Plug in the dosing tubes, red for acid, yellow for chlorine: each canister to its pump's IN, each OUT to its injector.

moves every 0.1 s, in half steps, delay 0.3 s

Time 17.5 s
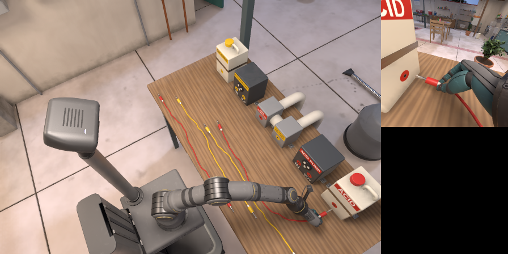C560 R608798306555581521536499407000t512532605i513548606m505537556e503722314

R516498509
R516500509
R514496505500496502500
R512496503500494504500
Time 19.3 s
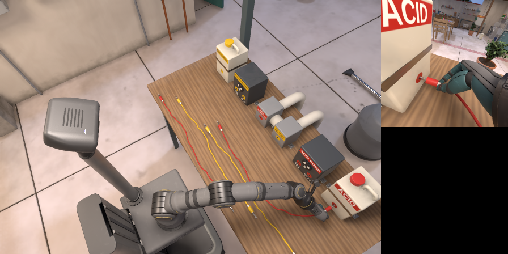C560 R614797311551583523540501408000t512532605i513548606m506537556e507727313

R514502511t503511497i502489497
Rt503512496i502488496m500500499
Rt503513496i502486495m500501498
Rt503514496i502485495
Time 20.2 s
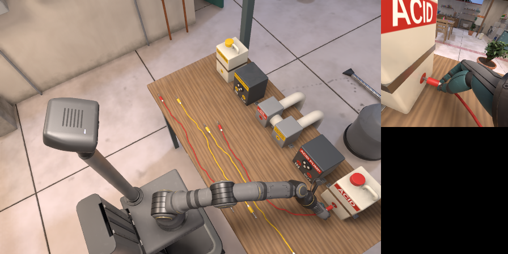C560 R616797312551583522539501408000t510533605i513548607m506538554e508730313

Rt504520492i503479491
R506502506t504525489i504474488
R510502510
R511504515t505525489
R515504519
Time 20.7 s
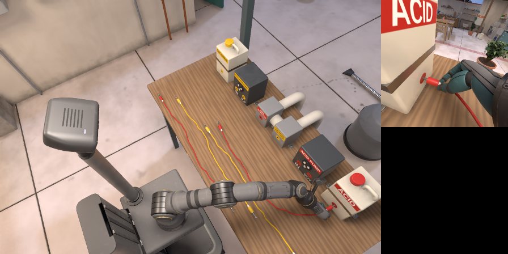C560 R616797312551583522539501408000t511533605i514548606m506538553e508730313

R517504521
R521504525
R523506527
R525506529
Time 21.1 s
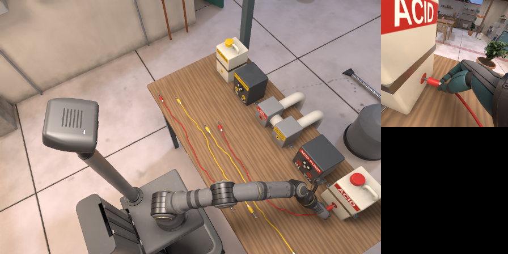C560 R616797312551583522539500408000t509534605i513549606m506538553e509731314

R523506525
R523506523
hold
R513506517
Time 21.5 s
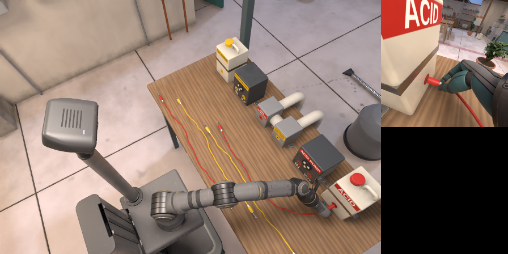C560 R618797313551583521538500408000t509535605i513549607m506538553e510733314

R508506510
R504506502
R498506496
R498506492
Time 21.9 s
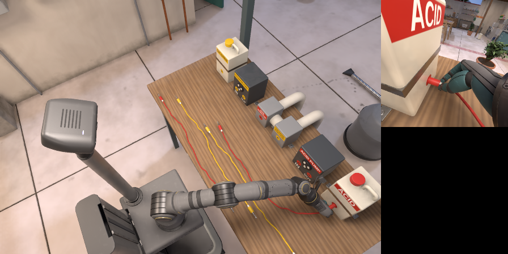C560 R619797314551583521538500408000t509535605i513550607m506538553e510735315

R498504494
hold
hold
hold
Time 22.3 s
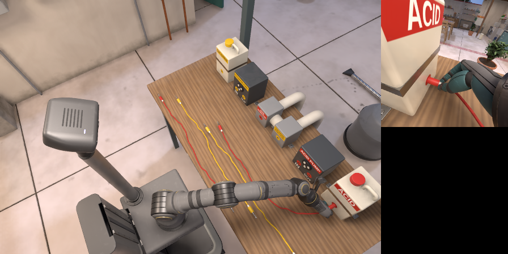C560 R619797314551583522539500408000t510534605i513549607m506538553e510733314

Rt504524489
Rt503514494i502483493m500499502
Rt502496499i500501498m500500505
Rt502484500i500513499m500499507
Rt502482499i500516499m500500504
Rt501483499i500516499m500500502
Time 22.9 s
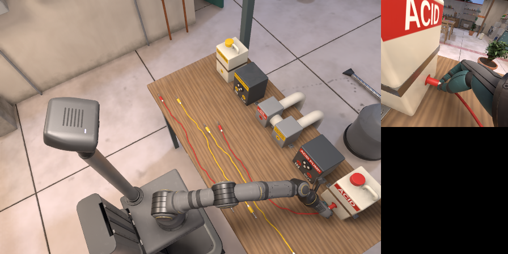C560 R619797313551583523540501408000t511533605i513548606m506538553e510732314

Rt500492500i500507500m500500502
Rt500498500i500501500m500500504
hold
hold
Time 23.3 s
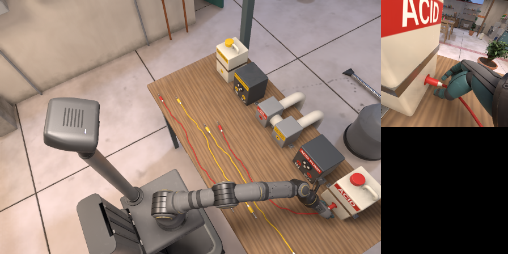C560 R618798313551583523540501408020t513517604i513562605m506537559e510733313

R496496500
R482476495
R462454496500496500500e466440500
R437446517500486500500
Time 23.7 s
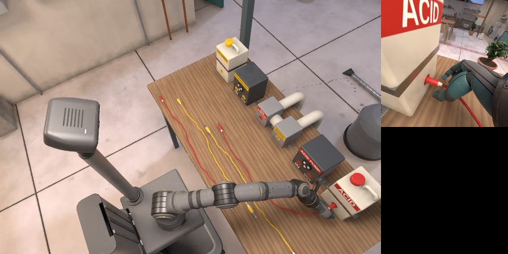C560 R618798313551583523540501408022t513515604i513563605m506537563e510732313

R414454544500476500500
R403474570500468500500
R400492585500464500500
R401502595502462500500
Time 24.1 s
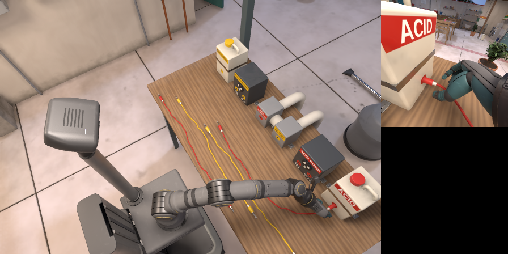C560 R612791314550583525544500410022t513515604i513563605m506537563e505725313

R401506597502460500500
R401508599502458502500
R401508597502458502500
R401508599500460502500
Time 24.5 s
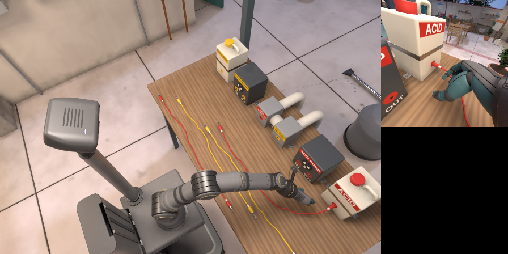C560 R596789328545582534561500420022t513515604i513563605m506537563e493712317

R403508600500460500500
R403508600502460500500
R403508598502458500500
R403508598502458500500
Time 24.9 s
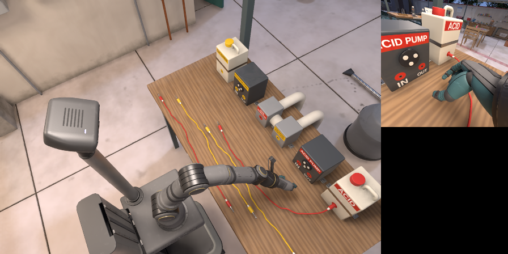C560 R579790345536582544577500436022t513515604i513563605m506537563e484705320

R403508598502458500500
R405506600502460500500
R405506600500460500500
R405506600500458500500
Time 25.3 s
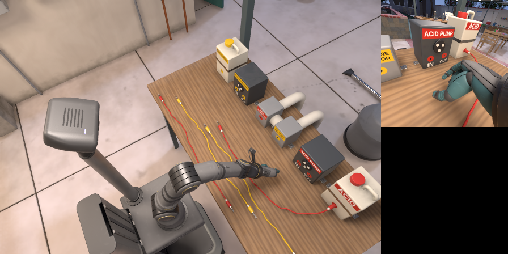C560 R563792361525582552590500456022t513515604i513563605m506537563e477701320

R405506600500458500500
R405506600502458500500
R405506602502460500500
R405506602502460500500
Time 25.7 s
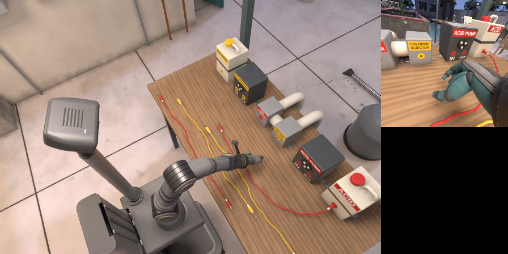C560 R547793378513582556597500477022t513515604i513563605m506537563e473700320

R407508602502460500500
R411518600502462500500e529514521
R419530596502466500500
R436540583500476500500
